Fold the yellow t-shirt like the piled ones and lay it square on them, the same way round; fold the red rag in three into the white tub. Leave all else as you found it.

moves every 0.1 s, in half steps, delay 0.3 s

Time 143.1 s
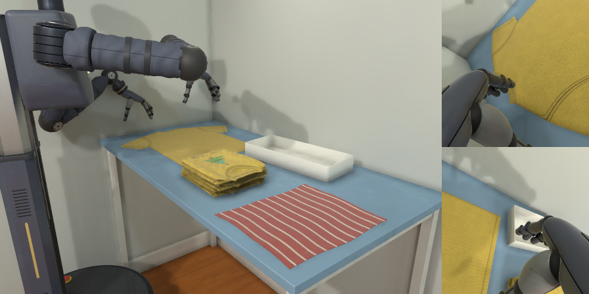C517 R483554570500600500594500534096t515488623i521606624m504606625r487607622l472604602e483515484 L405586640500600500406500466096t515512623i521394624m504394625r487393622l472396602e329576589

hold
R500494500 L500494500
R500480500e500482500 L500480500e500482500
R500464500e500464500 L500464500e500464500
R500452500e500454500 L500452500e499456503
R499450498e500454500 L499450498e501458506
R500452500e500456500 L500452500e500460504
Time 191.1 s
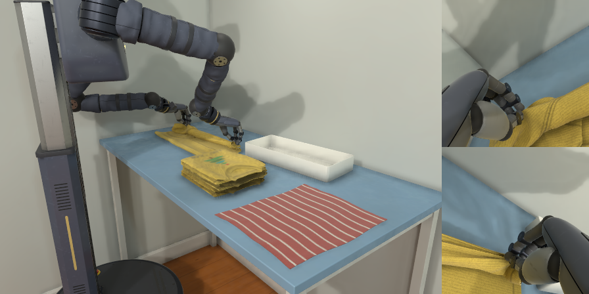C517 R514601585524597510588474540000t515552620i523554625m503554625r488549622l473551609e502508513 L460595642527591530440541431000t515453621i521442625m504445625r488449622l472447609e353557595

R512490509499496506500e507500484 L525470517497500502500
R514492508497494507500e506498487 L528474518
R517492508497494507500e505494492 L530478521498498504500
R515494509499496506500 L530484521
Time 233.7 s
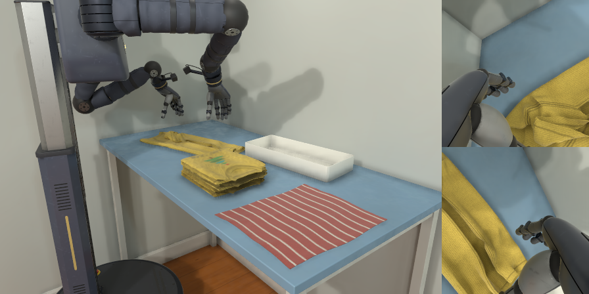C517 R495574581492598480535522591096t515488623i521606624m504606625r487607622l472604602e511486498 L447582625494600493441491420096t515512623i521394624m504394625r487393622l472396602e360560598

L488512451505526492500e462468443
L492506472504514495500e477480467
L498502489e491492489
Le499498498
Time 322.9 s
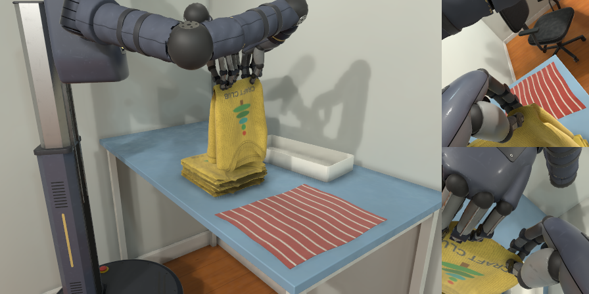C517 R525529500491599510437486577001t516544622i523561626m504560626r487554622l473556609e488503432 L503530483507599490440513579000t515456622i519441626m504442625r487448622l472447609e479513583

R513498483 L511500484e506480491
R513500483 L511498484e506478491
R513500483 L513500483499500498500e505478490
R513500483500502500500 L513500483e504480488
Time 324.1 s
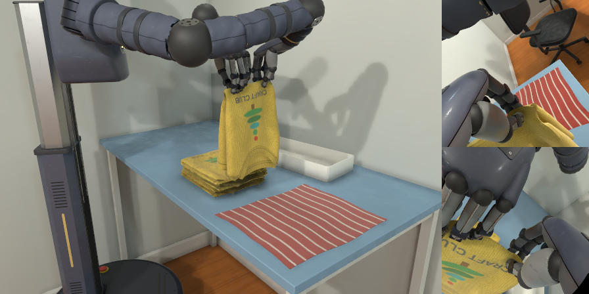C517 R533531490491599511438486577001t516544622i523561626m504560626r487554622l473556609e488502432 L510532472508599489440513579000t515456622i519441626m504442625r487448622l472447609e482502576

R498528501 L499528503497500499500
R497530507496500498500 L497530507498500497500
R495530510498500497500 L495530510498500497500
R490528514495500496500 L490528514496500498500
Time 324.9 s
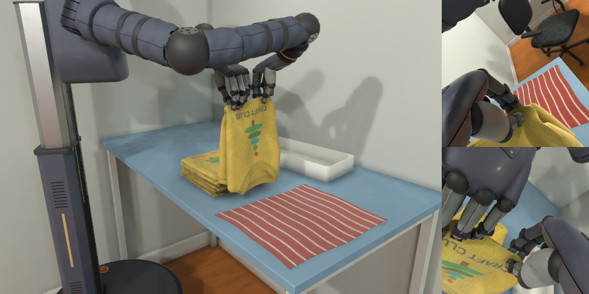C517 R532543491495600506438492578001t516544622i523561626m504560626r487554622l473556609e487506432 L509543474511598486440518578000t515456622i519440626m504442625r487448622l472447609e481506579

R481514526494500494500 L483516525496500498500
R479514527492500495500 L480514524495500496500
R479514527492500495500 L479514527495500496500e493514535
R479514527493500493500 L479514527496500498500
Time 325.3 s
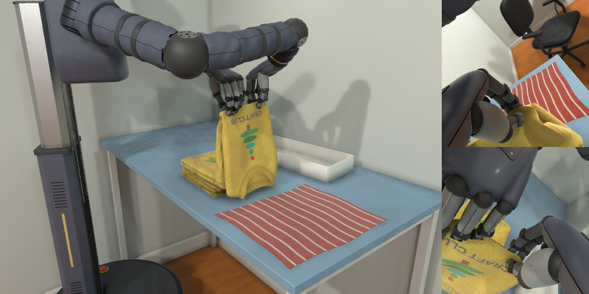C517 R529547496499600501438499578001t516544622i523561626m504560626r487554622l473556609e486508431 L506547478513598483441521578000t515456622i519440626m504442625r487448622l472447609e480511586

R481516526493500493500 L481516526496500498500
R481518526491500494500 L480518524495500496500
R481518526491500494500 L480518524495500496500
R483518525494500494500e504500507 L483520525495502496500
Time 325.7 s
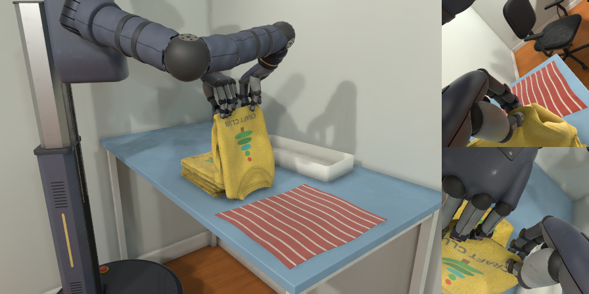C517 R525550501504600495438506578001t516544622i523561626m504560626r487554622l473556609e486509432 L502550484515597480441526577000t515456622i519440626m504441625r487448622l472447609e479515593

R482520523494500494500 L483522525495502496500
R483522522491500494500 L483522522495500496500
R482524523491500494500 L482524521495500496500
R483522522493500493500 L483524522495500496500
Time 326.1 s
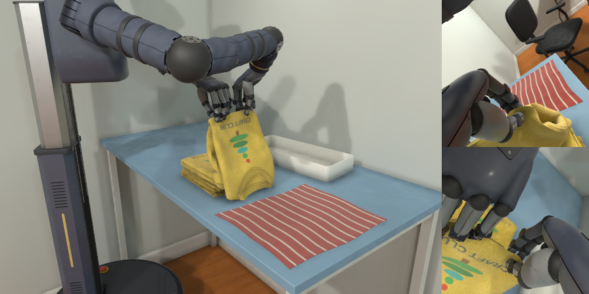C517 R521554507508599490438513578001t516544622i523561626m504560626r487554622l473556609e487510434 L498555489518595476442530576000t515456622i519440626m504441625r487448622l472447609e475521600

R483522522493500493500 L483524522495500496500
R483522522491500494500 L485522521495500496500
R484524519491500494500 L485522521496500498500
R485524521493500493500 L485524521495500496500
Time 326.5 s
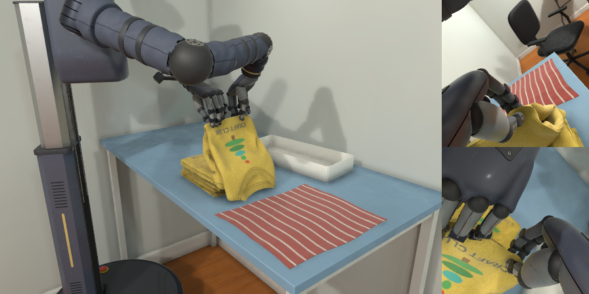C517 R517559511514598484439521577001t516544622i522561626m504560626r487554622l473556609e488512436 L494560494521594472443535575000t515456622i519440626m504441625r487448622l472447609e471527606

R485522521491500494500 L484524519495500496500
R482520521490500492500 L484522519495500496500e474520526
R482520521490500492500 L485520521494500494500e472518527
R484522519491500494500 L485520521492500495500
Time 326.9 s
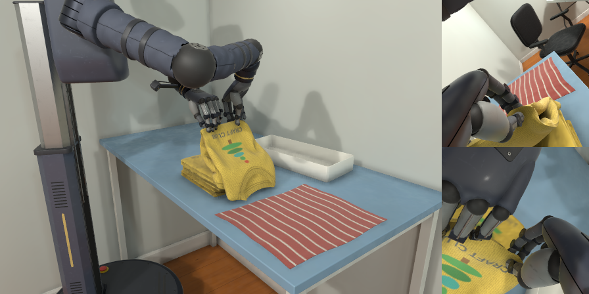C517 R514565516518596477441529575001t517544622i522561626m504560625r487554622l473556609e489514440 L491565498524592469444539573000t515456622i519440626m504441625r487448622l472447609e465532612

R485520521491500494500 L484520519493500497500
R487518520493500493500 L486520518495500496500
R486518518493500493500 L486520518495500496500
R486518518491500494500 L487518517495500496500
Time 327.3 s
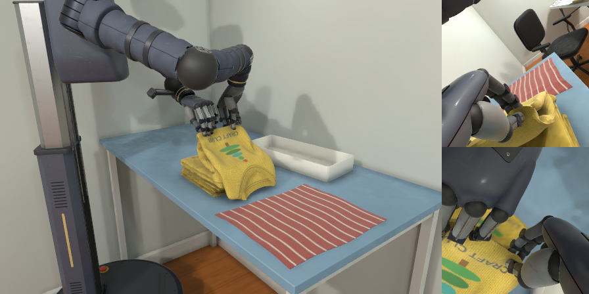C517 R511569520523593470442538572001t517544622i522561626m504560625r487554622l473556609e490516444 L488569503527590465446544571000t515456622i519440626m504441625r487448622l472447609e458537617

R486518518491500494500 L487518517495500496500
R487516517493500493500 L487516517495500496500
R487516517493500493500 L487516517495500496500
R486516516494500494500 L488516515495500496500
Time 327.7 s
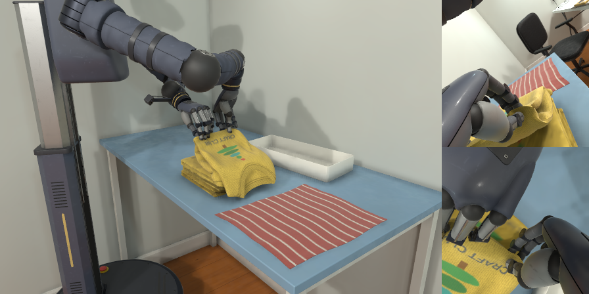C517 R508573524528589465444545570001t517544622i522561626m504560625r487554622l473556609e492518449 L485573506530587461447549570000t515456622i519440626m504441625r487448622l472447609e451541622

R488516515494500494500 L488516515496500498500
R488514515492500495500 L488514515496500498500
R488514515492500495500 L489514516496500498500
R490514514494500494500 L490514514496500498500
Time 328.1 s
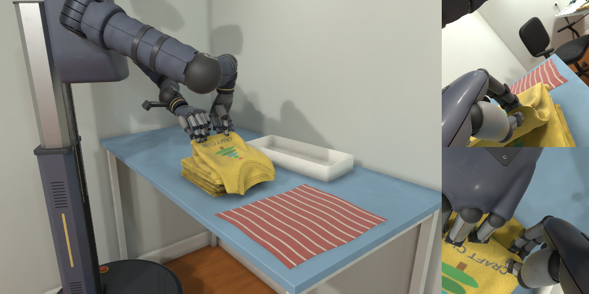C517 R506577527532586460447551568001t517544622i522560626m504560625r487554622l473556609e492519454 L482577510532585458449552568000t515456622i519440626m504441625r487448622l472447609e444544626

R490512514495500496500 L491512512496498498500e476508510
R490510514495500496500 L490512511496500498500
R490510511495500496500 L490512511498500497500
R492512510495500496500 L491510512498500497500
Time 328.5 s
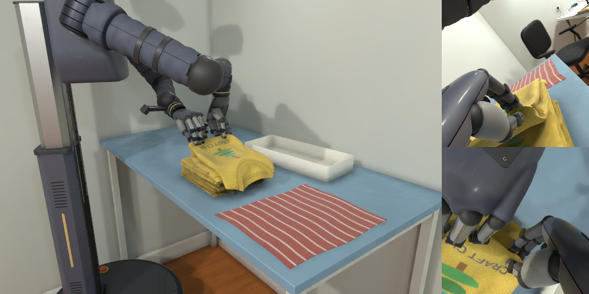C517 R503580530535582456449557565001t517544622i522560626m504560625r487554622l473556609e493521459 L480580513533583456449555566000t515456622i519440626m504441625r487448622l472447609e437546629

R492510510496500498500 L492508510
L496506505499500498500
R499502503499500498500
R500500500 L500500500
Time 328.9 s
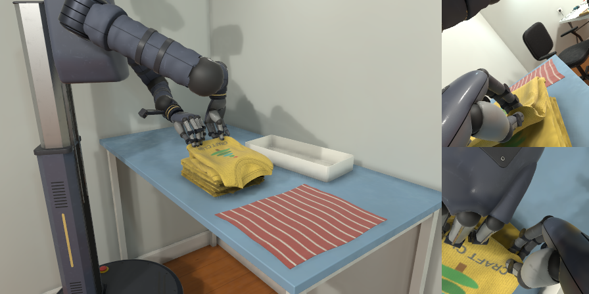C517 R502582532537580453450560562001t517544622i522560626m504560625r487554622l473556609e493522464 L478582515535582454451558565000t515456622i519440626m504441625r487448622l472447609e432548631

hold
hold
hold
R498502504 L498502504
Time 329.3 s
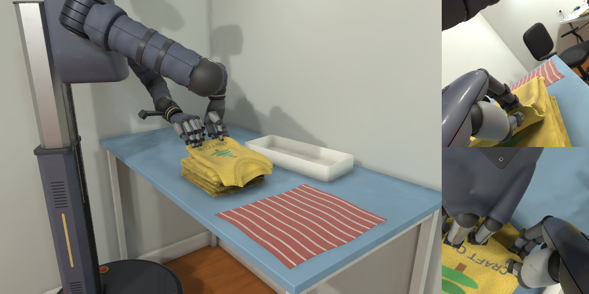C517 R501582533538579452451561562001t517544622i522560626m504560625r487554622l473556609e493523465 L478582516535582454451558565000t515456622i519440626m504441625r487448622l472447609e430548631

R495506508499500498500 L494506506497500499500
R492508510495500496500 L494508509
R491508512495500496500 L493508511497500499500
R492508514495500496500 L491508512496500498500
R491510512495500496500 L490510514
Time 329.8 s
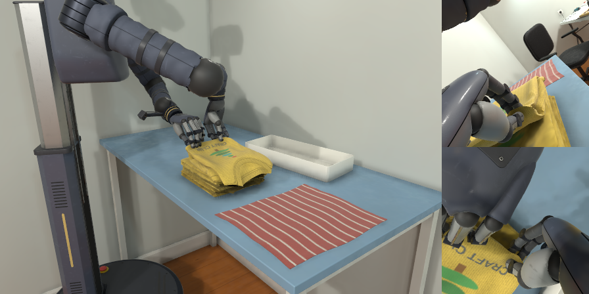C517 R501583534539579452451562562001t517544622i522560626m504560625r487554622l473556609e493523466 L477583516535581453451559564000t515456622i519440626m504441625r487448622l472447609e429549632

R490512514495500496500 L490510514496500498500
R488512515495500496500 L490510514496500498500
R488512515494500494500 L488512515
R489512516495500496500 L489512516498500497500
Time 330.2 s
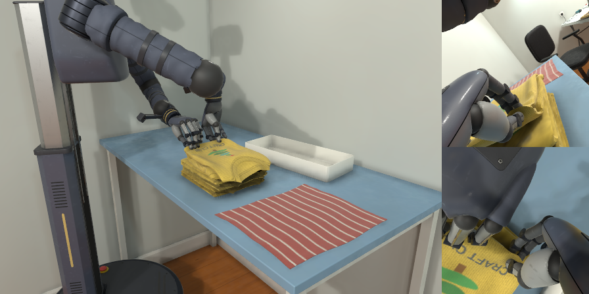C517 R499585536541575448453566559001t517544622i522560625m504560625r487554622l473556609e493524470 L476585519536580452452560563000t515456622i519440626m504441625r487448622l472447609e423550633

R491510515495500496500 L491512515
R490508514495500496500 L490510514497500499500
R489510512 L491508512497500499500
R490510511498500497500 L491508512
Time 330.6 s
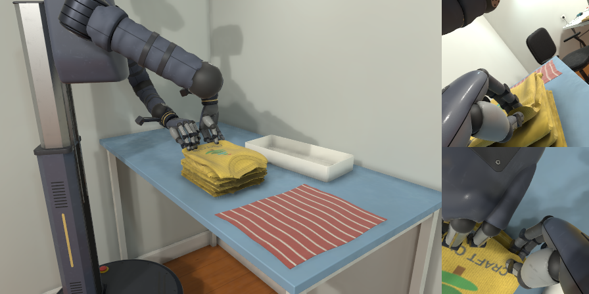C517 R497588540543572445455569556001t517544622i522560625m504559625r487554622l473556609e492526476 L473588522538578450453563562000t515456622i519440626m504441625r487448622l472447609e415551635

R492506510498500497500 L492508510499500498500
R494504509496500498500 L493506507
L496504505
R499502503500500500500
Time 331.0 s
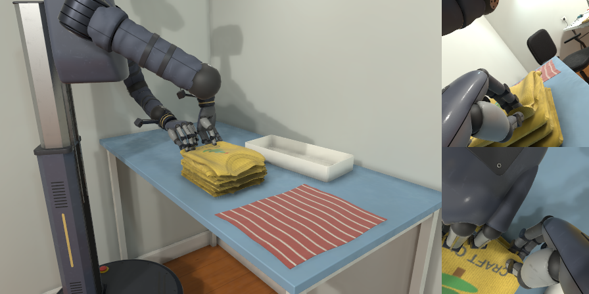C517 R495590542545569444457572555001t517544622i522560625m504559625r487554622l473556609e491527480 L472589525538577449453564561000t515456622i519440626m504441625r487448622l472447609e408552635

R500500500e503494501
hold
hold
hold
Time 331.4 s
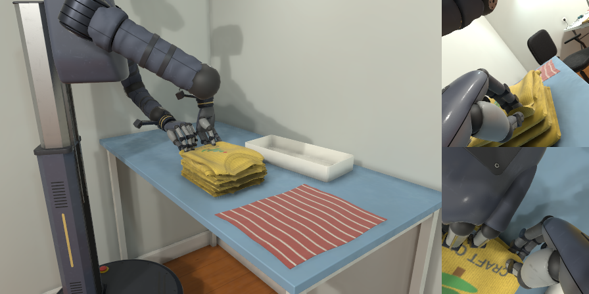C517 R494590543545568443458573554001t517544622i522560625m504559625r487554622l473556609e491528482 L471590526539577449454564561000t515456622i519440626m504441625r487448622l472447609e405552635

R499500503t502522489 L498498501t504479490i501520492l500499500
R498498504501500502500t500511495i498489496m500495498r500502500l499503500 L498498501503498501500t502490496i502513495m500505498r500497500l500496500
R498498504502500503500t499495500i498498499m500501499r500507500l500507500 L498498504504498502500t501505501i502502498m500499499r500493499l500494500
R498498504504500502500t499489502i499501500m500502500r501508500 L498496504505500504500t500511502i501499499m500497500r500490500l501493500
R498498504t499485502i500505500m500506500r501508500l500507500 L498496504505500504500t499516502i500493499m500493500r501492499l500493500
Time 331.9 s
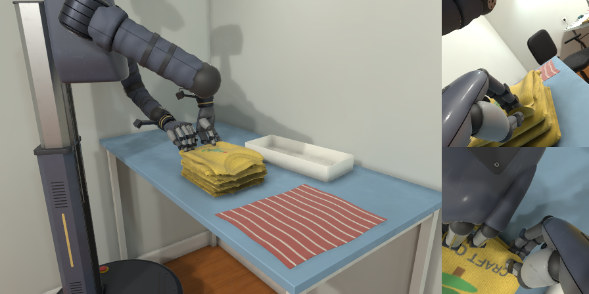C517 R494590543545568443458573554001t517544622i522560625m504559625r487554622l473556609e491527482 L471590526539577449453564561000t515456622i519440626m504441625r487448622l472446609e405552635

R498498504503500501500t499487502m500504500l500505500 L498498504504500502500t499513502i500494500m500495501r500494500l500493500e530486514
R497498502502500503500t499491501i500506500m500506500r500506500l500507500 L497498502504500502500t500509501i500493500m500494500r500493500l500492500e526488512
R497498502502500503500t500497500i500503500m500503500r500504500 L499498503505500504500l500493500e522490510
R499498503504500502500t500497500i500505500m500505500r500506500l500506500 L498498504505500504500t500504500i500495500m500495500r500494500l500493500
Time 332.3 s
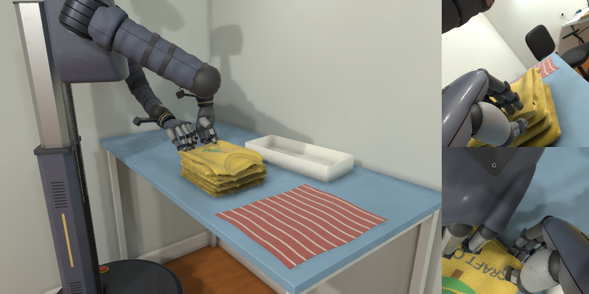C517 R494590544544570444457571555017t515531624i521563625m504563625r488563622l472564609e491527482 L470590527537580452451561563017t515468624i521437625m504437625r488438621l473438609e410550637

R499498503i500503500r500503500 L497498502505502504500
R497498502501500502500t500495500i500505500m500505500r500505500l500505500 L497498502t500504500i500496500m500495500r500495500l500495500
R497498502501500502500t500497500 L498498504504500502500t500504500i500497500
R498496504504500502500t500495500i500505500m500505500r500505500l500505500 L498498504505500504500t500505500i500495500m500495500r500495500l500495500
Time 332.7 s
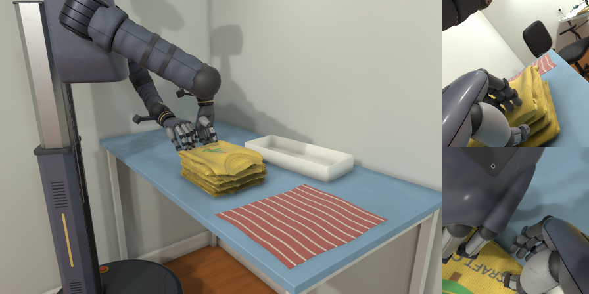C517 R493589545543573446455569557029t515525625i521568625m504568625r488569622l473571609e491527482 L469589528535582455450557565030t515475624i521431625m504431625r487431621l472429609e414547639

R498496504 L498498504505500504500
R498496501504500502500 L498494501504500502500
R498492501 L500490500504500502500
R499482503505500504500 L502480499506500506500
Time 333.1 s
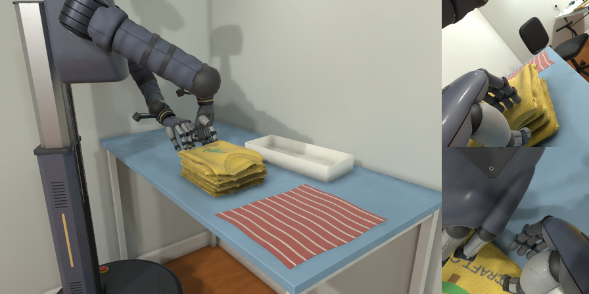C517 R492589546542574447454567558039t515520625i521574625m504574625r488574622l472576609e491527481 L469589529533584457449554567039t515480624i521426625m504426625r487426621l472423609e418545641

R499472503509500506500 L500474500510500508500
R503466501510500508500 L502466499514500510500
R503462501511500510500 L502460496516500511500
R504456500512500511500 L505454492517500513500e578462489
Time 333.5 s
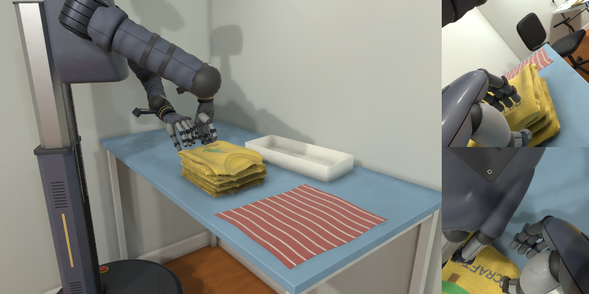C517 R492586546540577450452564560041t515519625i521575625m504575625r488576622l472578609e492527480 L469586529530587461447550569042t515481624i521425625m504425625r487424621l472422609e423543642

R506450499514500510500 L505452490518500514500e583462482
R510450496514500510500 L507450489518500514500e578464475
R510454496511500510500 L508452486516500514500e572466472
R510458496510500508500 L510456486514500510500
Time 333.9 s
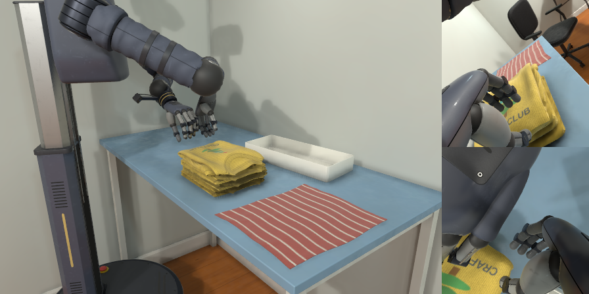C517 R492577547534584457448555566042t515519625i521575625m504575625r488576622l472578609e493524476 L469577528522593471443536574042t515482624i521424625m504424625r487424621l472422609e437536641

R508464497509500506500 L509462488512500509500
R508474497506500506500 L504472491509500506500
R506484499 L503484493505500504500
R502494499501500502500 L502492496
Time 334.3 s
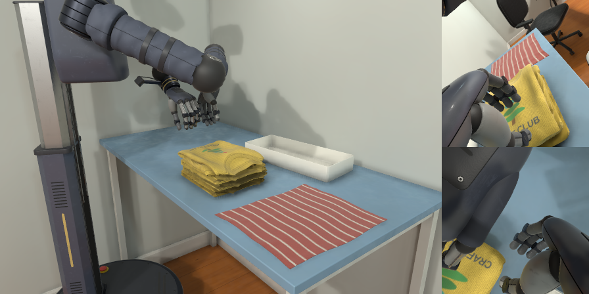C517 R494568546528589465445545570042t515519625i521575625m504575625r488576622l472578609e494521471 L471568526514597482440522577042t515482624i521424625m504424625r487424621l472422609e452529636

hold
hold
hold
R502500499500502500500t500501500i500499500m500499500r500499500l500499500 L501500502i500501500m500501500l500501500
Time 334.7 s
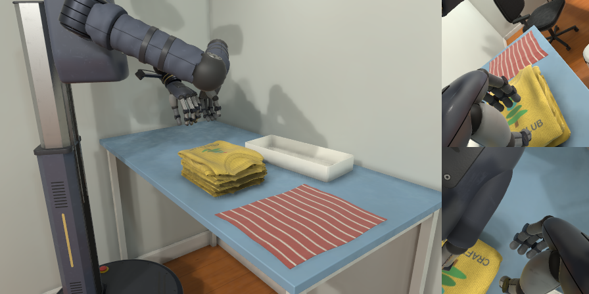C517 R495565546526591467443542571042t515519625i521575625m504575625r488576622l472578609e495520469 L471565525511598486440518578042t515482624i521424625m504424625r487424621l472422609e458526632

R504498500502504499500 L502500503500498500500
R507498500502506499500 L505500504500496500500
R512498500503508501500 L506500506500492500500
R515498498504510500500 L510500508501490502500
R518498496506512499500 L511498510501488502500t500499500i500499500r500501500
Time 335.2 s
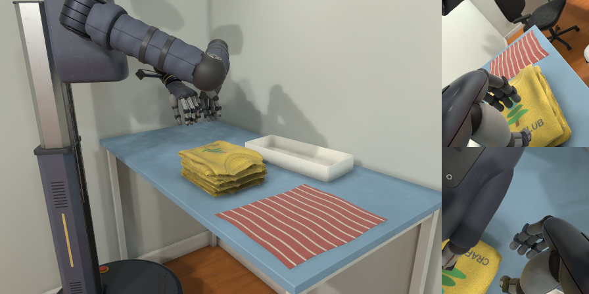C517 R496565546526591467445542572040t515519625i521574625m504574625r488575622l472577609e495520469 L472565525511598486439518577042t515482624i521425625m504425625r487424621l472423609e458526632

R522496498506514499500 L515498512500484500500i500500501
R527496498507518500500 L516498514500482500500
R530496495509520499500 L518498517500480500500i500501500
R531496493509522499500 L519498519500478500500
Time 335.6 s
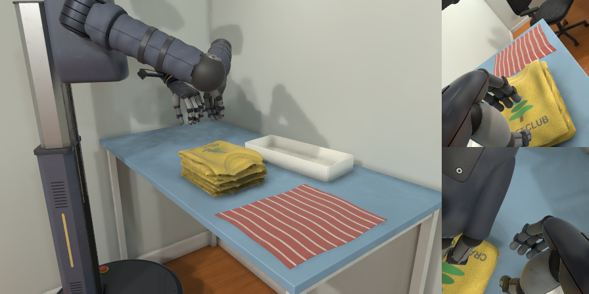C517 R499564546524592468451539578040t515520625i521574625m504574625r488575622l472577609e494520467 L474564527512598487433517572041t515481624i521425625m504425625r487425621l472423609e457527632

R532494492511524498500 L522498520500476500500e497504499
R534496491511526498500 L523498521500474500500
R536496489511528498500 L526498524500474500500
R539496487511528498500 L526498524501472502500
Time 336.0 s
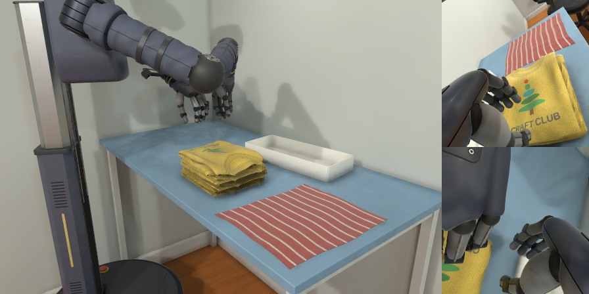C517 R506563545519594471464534587040t515520625i521574625m504574625r488575622l472577609e494521463 L478564531513598489422517560041t515481624i521426625m504425625r487425621l472423609e455529633

R541496486512530497500 L528498525501470502500
R540498485513532499500 L528500525501470502500
R539498483515532498500 L530500526502468499500
R538498478515532498500 L530498526502468499500t500499500e505506490
